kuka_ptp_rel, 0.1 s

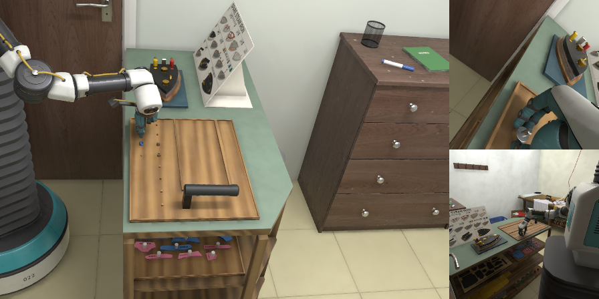R joints 6 55 75 90 -75 -75, 383 -495 23, 0 1 -100, 55 84 0, 16, tips 15 30 125, 24 60 126, 6 62 126, -9 41 57, -21 40 52. Torso joints 405. Base. Camera -347 -1559 979, 58 54 -61, 74 -66 13

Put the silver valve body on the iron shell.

PTP_REL {A1 -0.24, A2 0.45, A3 0.52, A4 0.38, A5 0.08, A6 0.39}
GRIP(0.6)
